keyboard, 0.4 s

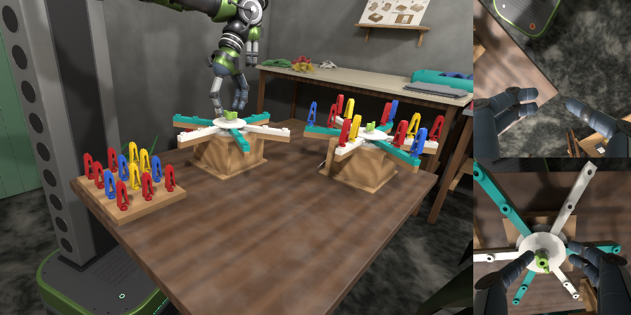R -8 213 785, 9 100 2, 66 -7 75, 52, tips 0 -36 146, 12 32 146, -12 33 146. L 58 148 1130, 0 100 0, -1 0 100, 37, tips 0 28 130, 12 -27 131, -12 -26 131. Base. Camera 354, 2 42 91, 100 -5 0

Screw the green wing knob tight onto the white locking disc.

R> d8 w18 q4 x3 thumb 0 3 -1
